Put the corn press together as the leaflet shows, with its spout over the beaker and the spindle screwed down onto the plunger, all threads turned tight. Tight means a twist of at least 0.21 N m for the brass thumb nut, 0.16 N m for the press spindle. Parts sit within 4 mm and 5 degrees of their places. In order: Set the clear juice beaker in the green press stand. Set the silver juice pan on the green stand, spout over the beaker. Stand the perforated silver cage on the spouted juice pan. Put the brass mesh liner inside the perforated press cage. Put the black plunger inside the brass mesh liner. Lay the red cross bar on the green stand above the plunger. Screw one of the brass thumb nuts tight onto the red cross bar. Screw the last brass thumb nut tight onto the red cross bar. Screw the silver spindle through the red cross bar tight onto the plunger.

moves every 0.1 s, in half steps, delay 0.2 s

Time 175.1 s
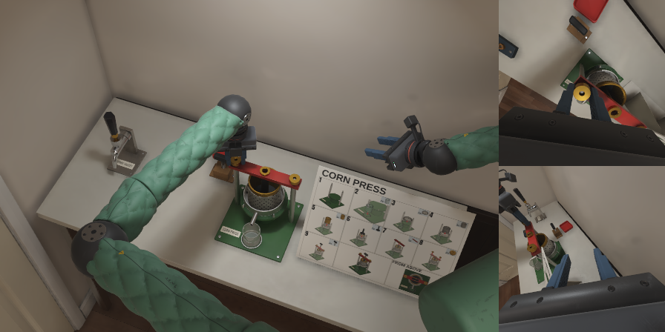C555 R576837503440556557569500573044e719744453 L485859505500600500600500507029e421784396

L501496498500522500500
hold
hold
L499496497500516500500
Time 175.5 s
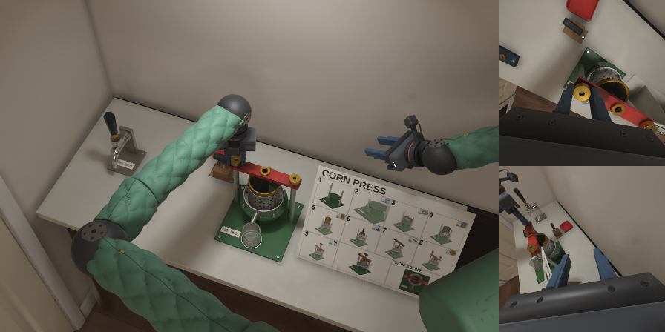C555 R576837503440556557569500573044e719744453 L485859505500600500600500496030e421784396

L499496497500528500500
L499496497500522500500
hold
hold
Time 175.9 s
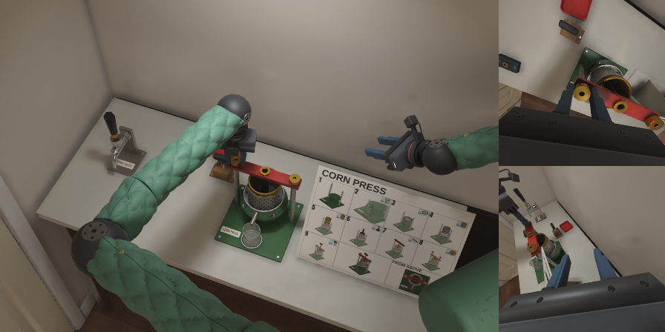C555 R576837503440556557569500573044e719744453 L485859505500600500599500483030e421784396

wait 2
L501496496500516500500
L501496496500528500500
L501496498500522500500
hold
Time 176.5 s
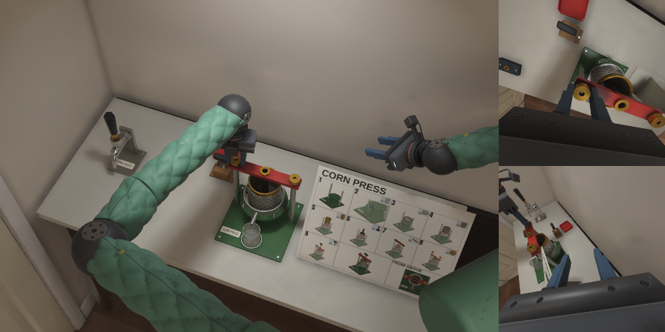C555 R576837503440556557569500573044e719744453 L485859505500600500597500476029e421784396

hold
L501498498500516500500
L501498498502528501500
L501498498502524501500
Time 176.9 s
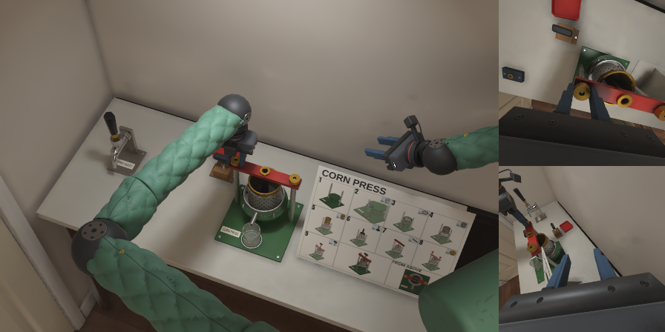C555 R576837503440556557569500573044e719744453 L485859505500600500595500470029e421783396

L499498496
hold
hold
L499498496498502499511
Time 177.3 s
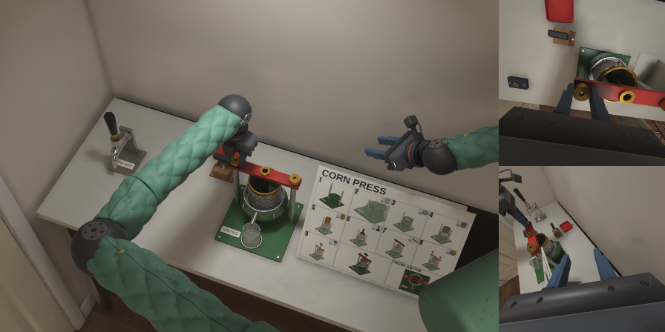C555 R576837503440556557569500573044e719744453 L485859505500600501591500458029e421783396

hold
hold
hold
L501496498500478500500e510500512
L501496498500436500500
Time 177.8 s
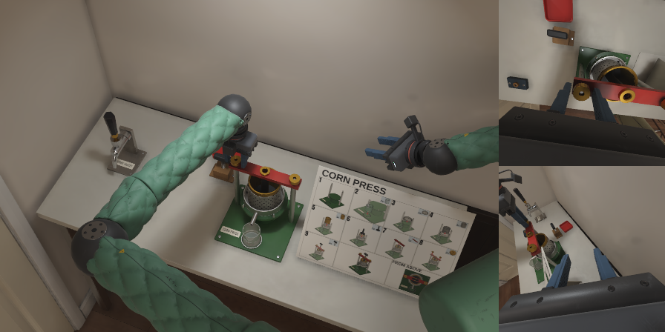C555 R576837503440556557569500573044e719744453 L485859505500600500591500458040e421783396

L501496498500406500500
L499498497500394500500
L499496497502396501500e512518509
L499496497502396501500
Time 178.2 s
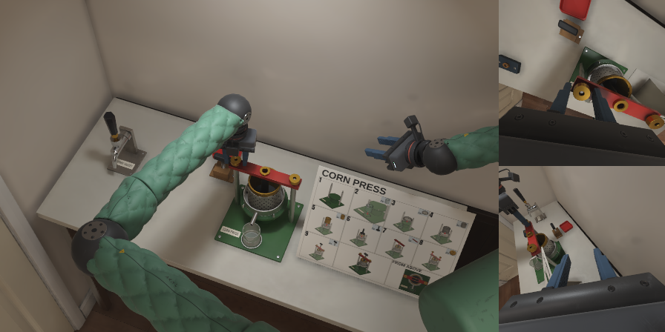C555 R576837503440556557569501573044e719744453 L485859505500600500600500504040e421785396

L501498496500398500500
L501498496500398500500e515518512
L501496498500418500460
L498496499500456500500
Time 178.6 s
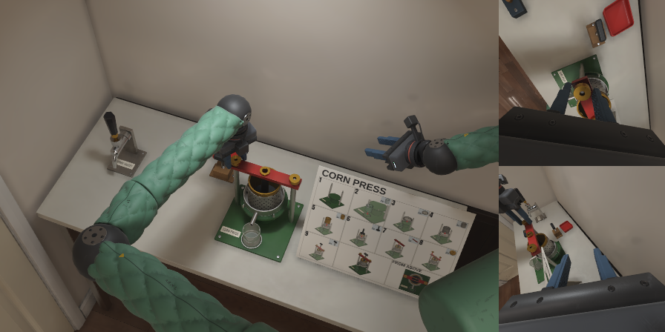C555 R576837503440556557569500573044e719744453 L485859505500600500571500570040e421788395

hold
hold
hold
hold
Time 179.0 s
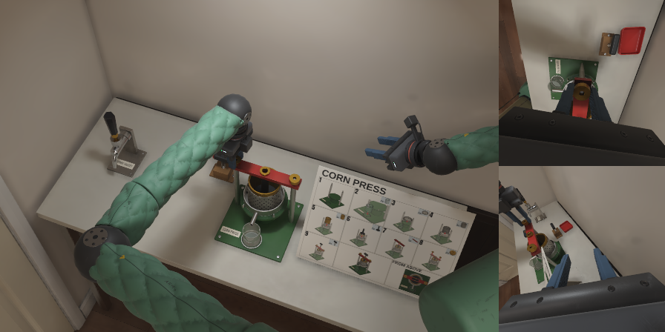C555 R577837503440556557569500573044e719744453 L485859505500600500549500587029e422788395

L499498497500516500500
L499498497500528500500
L501498496500522500500
L501498496
hold
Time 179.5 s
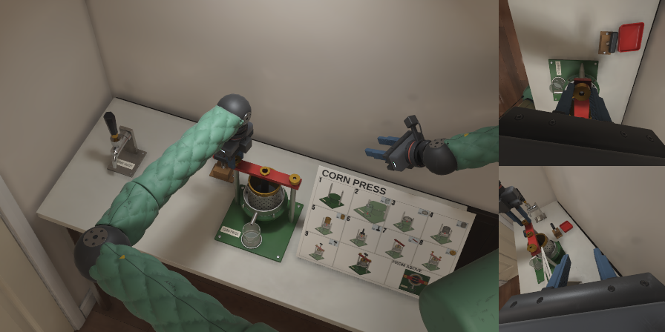C555 R576837503440556557569500573044e719744453 L485859505500600500559500581030e422788395

hold
L501498496500502500515
hold
hold
hold
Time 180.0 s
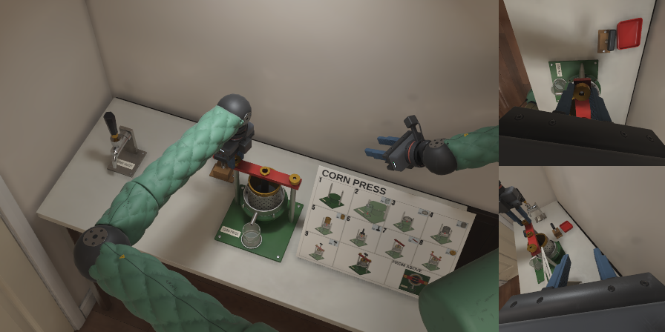C555 R576837503440556557569500573044e719744453 L485859505500600500560500580032e422788395

L499496497
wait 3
L501496498500500500460
L501496498500500500460
L499498497500500500460
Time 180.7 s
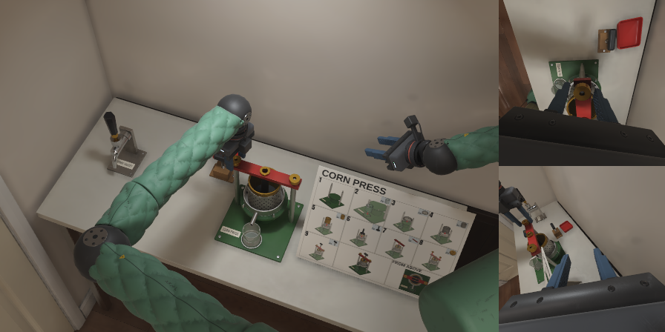C555 R576837503440556557569500573044e719744453 L485859505500600500560500580044e422788395

L499498497500500500468
hold
hold
L499498497501506498500
L498498499503518499500
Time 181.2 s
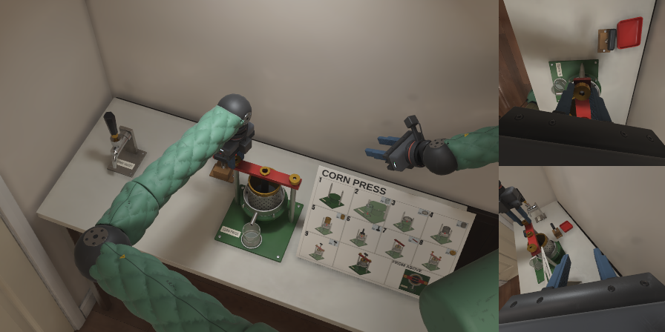C555 R577837503440556557569500573044e719744453 L485859505500600500560500580029e422788395

L498498499502530501500
L499498497500534500500
L501498498500530500500e510494514
L499496497500522500500
